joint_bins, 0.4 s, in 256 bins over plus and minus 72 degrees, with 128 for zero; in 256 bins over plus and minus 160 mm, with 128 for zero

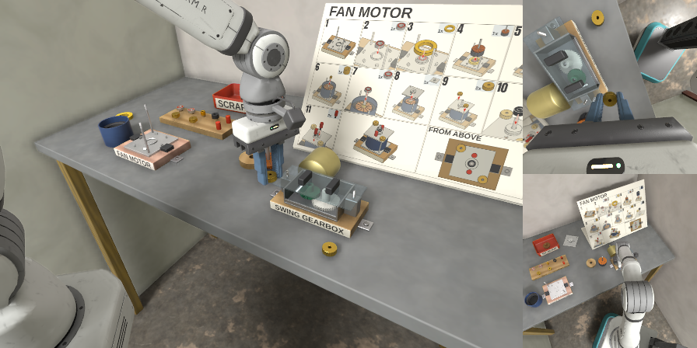R joints 66 16 114 -1 50 -94, 242 -413 100, -1 0 -100, -48 88 0, 24. Torso joints 498. Base. Camera -285 -359 461, 82 -6 -56, -12 -99 -8

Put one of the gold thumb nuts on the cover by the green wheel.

124 134 112 128 138 46 31 128 128 128 128
